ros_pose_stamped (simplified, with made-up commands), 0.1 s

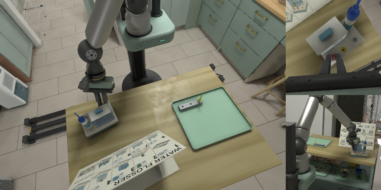R 495 -294 67, 36 -14 -92, -39 -92 0, 14. Base. Camera 821 -197 605, -50 12 -86, 31 95 -5
pose: {position: {x: 0.4954, y: -0.2938, z: 0.0667}, orientation: {x: 0.961, y: -0.193, z: 0.194, w: 0.037}}
gripper: {position: 0.0135}
base: {forward: 0.0000, left: 0.0000, turn_left: 0.000}

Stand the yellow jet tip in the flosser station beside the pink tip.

pose: {position: {x: 0.4954, y: -0.2938, z: 0.0717}, orientation: {x: 0.961, y: -0.193, z: 0.194, w: 0.037}}
base: {forward: 0.0000, left: -0.0001, turn_left: 0.000}
